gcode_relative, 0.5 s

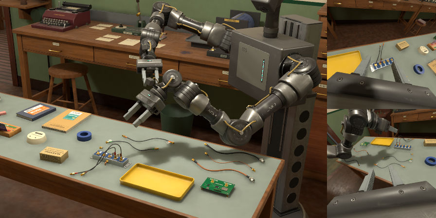R 570 -115 193, 30 83 -47, 94 -34 0, 40. L 769 146 167, 82 9 -57, 11 -99 0, 59. Camera 1332 1505 849, -42 -82 -40, -89 45 2

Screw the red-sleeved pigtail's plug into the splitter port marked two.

T2 G91 G1 X-3.0 Y0.6 Z11.9 A-0.2 B0.0 C0.3 S59.5
